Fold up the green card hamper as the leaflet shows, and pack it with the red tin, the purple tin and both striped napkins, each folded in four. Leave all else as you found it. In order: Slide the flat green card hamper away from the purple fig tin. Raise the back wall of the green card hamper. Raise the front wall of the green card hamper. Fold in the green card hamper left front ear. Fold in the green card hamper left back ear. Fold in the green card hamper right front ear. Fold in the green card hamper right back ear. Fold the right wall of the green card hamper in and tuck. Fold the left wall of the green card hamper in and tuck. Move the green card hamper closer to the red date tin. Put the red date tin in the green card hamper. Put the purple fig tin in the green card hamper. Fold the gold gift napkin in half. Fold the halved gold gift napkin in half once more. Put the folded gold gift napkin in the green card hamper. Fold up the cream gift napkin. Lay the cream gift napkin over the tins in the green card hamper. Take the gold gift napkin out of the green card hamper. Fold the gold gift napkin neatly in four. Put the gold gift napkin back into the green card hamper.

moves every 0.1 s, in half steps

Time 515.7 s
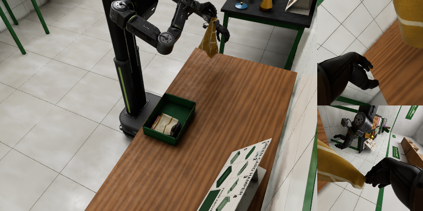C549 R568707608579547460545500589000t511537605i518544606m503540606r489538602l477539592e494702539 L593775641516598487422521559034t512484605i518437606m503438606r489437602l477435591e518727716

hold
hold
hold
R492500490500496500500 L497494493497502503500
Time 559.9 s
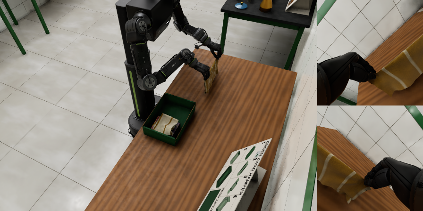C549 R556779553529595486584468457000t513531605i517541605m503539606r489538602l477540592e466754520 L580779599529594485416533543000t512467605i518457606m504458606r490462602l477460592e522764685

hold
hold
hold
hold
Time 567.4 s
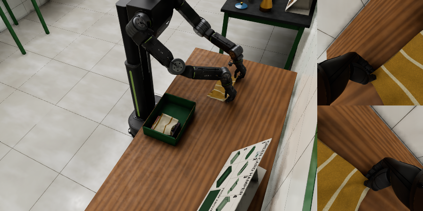C549 R589810536474596514585530457014t513526604i518553606m503552606r488555604l475556593e507741537 L613810582474596513415471544015t513474605i518448607m503444607r488445604l475446593e555748643

R497486499i500517499r501514499 L498486501t500518500i500482499m500486499r501484499
R498480501m500510499r501507498l502507499 L498482501t500509499i500491498l501492499
R496472501499496498500l501503499 L496472501499504498500m500498500l501496499e511494511
R493462505499492498500 L496462500499508498500t500501500e517490521
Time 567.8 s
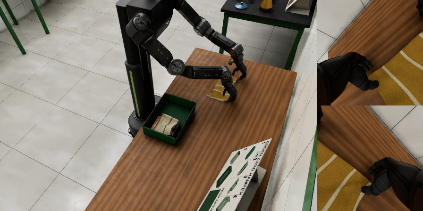C549 R589807536474596513586529457039t513514605i518565605m503565605r489565602l477567592e507741536 L613807582475596514415471545038t513486604i518435605m503435606r489435603l476434592e556748644

R489454511497482497500 L492452497499518496500e518490525
R486448518496472495500 L489448494498528494500e516492524
R481450524495464493500 L488450492495536493500e511494524
R478454528495458491500 L485454489495542491500e510494522
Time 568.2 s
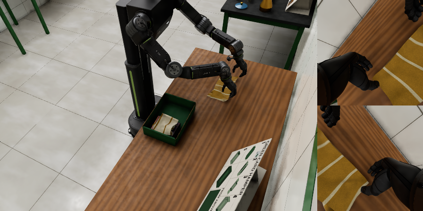C549 R588799539475597507592526470040t513513605i518565605m503566605r489566602l477567592e503742531 L612800581480597516422475557039t512487605i518435605m503435606r489435603l477433592e558747648

R478464532496456491500 L484462487495544491500
R479472534496454491500 L483470485494546490500
R479478536498454490500e478500476 L483478483492546490500
R481480535498454490500e481498477 L483480483493546492500
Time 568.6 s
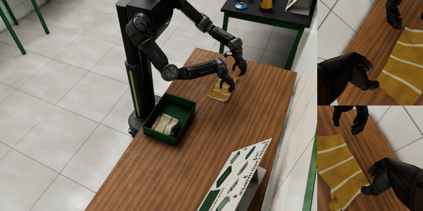C549 R585795544480598499598520493040t513513605i518565605m503566605r489566602l477567592e498743527 L610795578490598516438481576039t512487605i518435605m503435606r489435603l477433592e559747652

R482482537498454490500e481498479 L483484483491544493500
R482486537500454489500e483500483 L483486483491544493500
R483488539500454489500e483500485 L482490481489546494500
R481492539500454489500 L482490481489546494500
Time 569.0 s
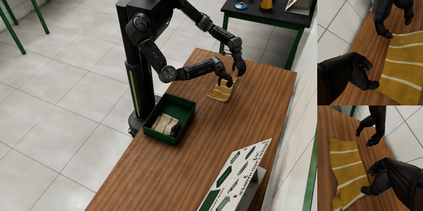C549 R583793549487599494597514518040t513513605i518565605m503566605r489566602l477567592e495743523 L608793575497599513458487590039t512487605i518435605m503435606r489435603l477433592e560746653

R481494539502454489500 L481492479489546494500
R483494539502454489500 L481492479489546494500
R483496539502454489500 L481494479490546495500
R483496541502454489500 L481496479490544495500
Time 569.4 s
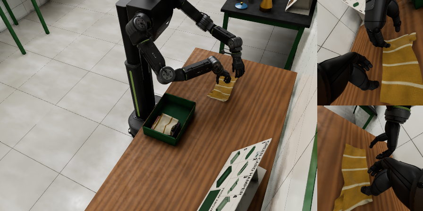C549 R580792555495600492590508542040t513513605i518565605m503566605r489566602l477567592e493743522 L605792572503600507482493598039t512487605i518435605m503435606r489435603l477433592e560746654

R483496541504456488500 L481496479489544498500
R483496541505456490500 L481498479489544498500
R485498540505454490500 L481498477489546498500
R487498539505454492500 L480498476489546498500
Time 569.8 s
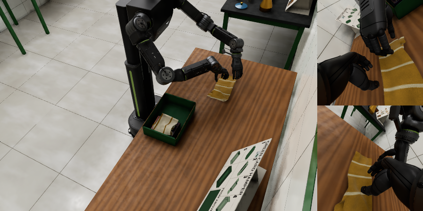C549 R578792562503600494577502564040t513513605i518565605m503566605r489566602l477567592e492743521 L602792568505600500507499600039t512487605i518435605m503435606r489435603l477433592e561745651

R495498538503454492500 L480498476491546499500
R503498535502454495500 L480498476493546498500
R508498531502456495500 L482498475496544500500
R511498528501460497500 L482498477497540499500
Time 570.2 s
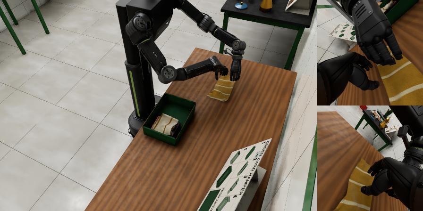C549 R579792567507600497559498581040t513513605i518565605m503566605r489566602l477567592e495742522 L600792564505600495531503595039t512487605i518435605m503435606r489435603l477433592e561743646

R509498524501466497500 L484498480497534499500e509474458
R508498521501472497500 L485496484499528498500e511472468
R503498514501480497500 L489496489499520498500e510476477
L494496496
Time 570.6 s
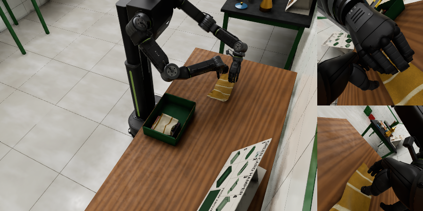C549 R581792570509600498546497589040t513513605i518565605m503566605r489566602l477567592e499741525 L598792561505600494545503589039t512487605i518435605m503435606r489435603l477433592e563739641

hold
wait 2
R498500501 L496500501
R498508501e504506500 L498510501e500508494
R498526501e504522500 L498526501e500524494
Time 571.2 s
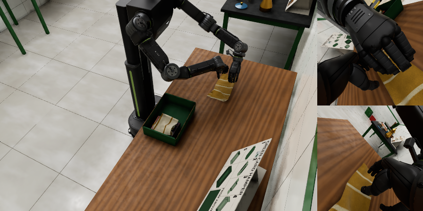C549 R581792570509600499545497589040t513513605i518565605m503566605r489566602l477567592e499741525 L598792561505600494546503589039t512487605i518435605m503435606r489435603l477433592e563738640

R498544501e504540500 L498544501e500540494
R498556501e503552503 L498554501e500552494
R498558501e503558503 L498558501e500556494
R498550501e503554501 L496548501e501554497
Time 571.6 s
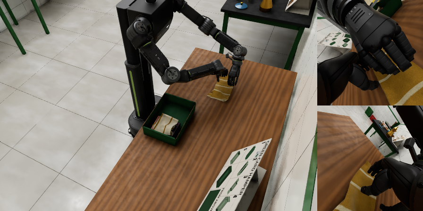C549 R581800570509600499545497589040t513513605i518565605m503566605r489566602l477567592e499748525 L598800561505600494546503589039t512487605i518435605m503435606r489435603l477433592e563746640

R498532501e503538501 L496532501e501536497
hold
hold
hold
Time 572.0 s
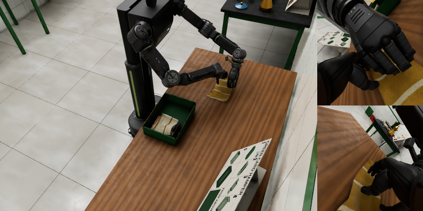C549 R581804570509600499545497589040t513513605i518565605m503566605r489566602l477567592e499753525 L598805561505600494546503589039t512487605i518435605m503435606r489435603l477433592e563751640

hold
R498510501498500501500 L501508502
R500520500 L503518503500498500500
R500528500 L504526505
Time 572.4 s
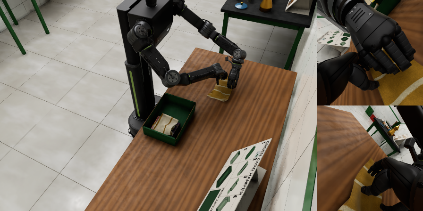C549 R581806570508600498545498589040t513513605i518565605m503566605r489566602l477567592e499753525 L598806561505600494546503589039t512487605i518435605m503435606r489435603l477433592e563751640

R501532497 L504530505
R500532500 L501530504
R500528500 L499526503500500500500
R498524501 L499522503
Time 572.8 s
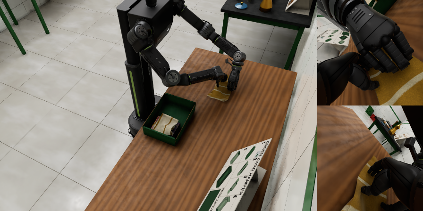C549 R581811570508600498545498589040t513513605i518565605m503566605r489566602l477567592e500755527 L599811561505600494545503589039t512487605i518435605m503435606r489435603l477433592e562751637

R498520501 L496518501
hold
hold
R498504501500502500500
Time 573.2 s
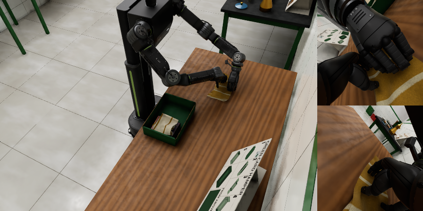C549 R581813570509600498545498589040t512513605i518565605m503566605r489566602l477567592e500756529 L599813561505600494545503589039t512487604i518435605m503435606r489435603l477433592e562751636

Lt501500500
hold
R497504499500500500500 L499504503
hold
Rt501501500
Rt501502500m500499500 Lm500501499r500501499l500502500
Rt501506500i500495500m500495500r500495500l500495500 Lt501495500i500505500m500506499r500506499l500506500
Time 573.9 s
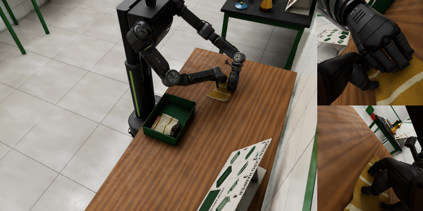C549 R581813570508600497546499589039t512514604i518565605m503565605r489566602l477567592e500756528 L599813561505600494545503589039t512487604i518435605m503436605r490435602l477434591e562751636

Lm500505500
Ri500495500m500495500r500495500l500495500 Lt500495500i500505500m500504500l500506500
Rt501505500i500495500m500495500r500495500l500495500 Li500505500m500504500r500504500l500505500
Ri500495500m500495500r500495500l500495500 Lt500496500m500505500r500504500l500505500
